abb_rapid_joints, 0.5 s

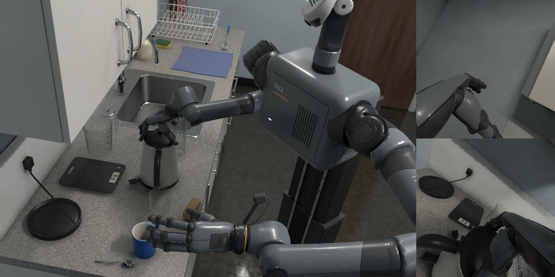R joints -43 18 10 135 -3 -70 51, 289 -467 194, 0 1 -100, 61 -79 -1, 96, tips 16 -31 113, 29 101 125, 6 99 126, -17 97 122. L joints 35 80 -48 110 -110 -11 -106, 572 98 457, 27 -93 -26, -92 -17 -35, 96, tips 17 13 122, 29 -106 123, 6 -107 125, -18 -107 121. Torso joints 941. Camera 928 632 1162, -50 -62 -60, -81 58 8
T_ROB_R: MoveAbsJ [-42.7,17.9,9.8,135.0,-3.3,-70.2,51.1], vmax, fine, tool0;
T_ROB_R: g_MoveTo 96.0;
T_ROB_R: Set_thumb [16.0,-30.8,112.9];
T_ROB_R: Set_index [28.6,101.4,125.0];
T_ROB_R: Set_middle [5.6,99.4,125.6];
T_ROB_R: Set_ring [-17.1,97.4,122.2];
T_ROB_L: MoveAbsJ [35.2,79.6,-48.1,110.3,-110.4,-11.5,-106.2], vmax, fine, tool0;
T_ROB_L: g_MoveTo 96.0;
T_ROB_L: Set_thumb [16.9,12.6,122.0];
T_ROB_L: Set_index [29.1,-106.0,123.5];
T_ROB_L: Set_middle [5.6,-106.9,124.6];
T_ROB_L: Set_ring [-18.0,-107.0,121.0];
Set_torso [940.9];

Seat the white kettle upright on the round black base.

T_ROB_R: MoveAbsJ [-47.7,28.3,13.6,133.9,14.3,-57.0,35.8], vmax, fine, tool0;
T_ROB_R: Set_thumb [16.5,5.2,126.5];
T_ROB_R: Set_index [27.5,82.8,128.2];
T_ROB_R: Set_middle [5.6,94.0,125.5];
T_ROB_R: Set_ring [-17.0,94.3,122.1];
T_ROB_L: MoveAbsJ [35.1,79.3,-48.0,110.3,-110.2,-11.3,-106.6], vmax, fine, tool0;
